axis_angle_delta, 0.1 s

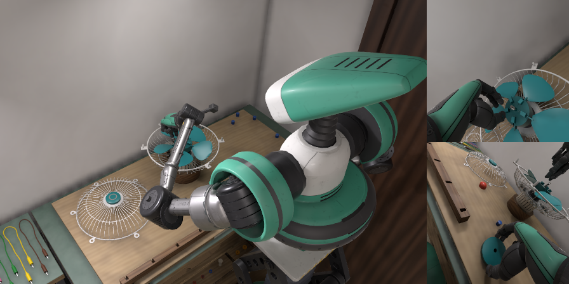R 297 -83 34, 0 1 -100, 87 49 0, 61, tips 15 9 124, 24 84 125, 6 84 125, -10 40 61, -21 40 56. L 552 22 211, 9 2 -100, -99 9 -9, 13, tips 16 -33 124, 24 -61 126, 6 -61 125, -10 -41 66, -21 -40 59. Base. Camera -349 637 1159, 56 -49 -67, -64 -77 4

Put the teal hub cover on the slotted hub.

right position: 0.4 0.1 2.7; rotation: -0.01 -0.05 -1.00 0.5; gripper: 4.6; thumb: 0.1 2.1 -0.2; index: -0.1 -1.2 -0.1; middle: 0.0 -1.0 -0.2; ring: 0.0 0.0 -0.3; little: 0.0 0.1 -0.2
left position: -0.3 2.9 1.2; rotation: -0.01 0.14 -0.99 5.3; gripper: 1.4; thumb: 0.0 0.0 0.0; index: 0.0 0.0 0.0; middle: 0.0 0.0 0.0; ring: 0.0 0.0 0.0; little: 0.0 0.0 0.0
base: 0.0 0.0 0.0
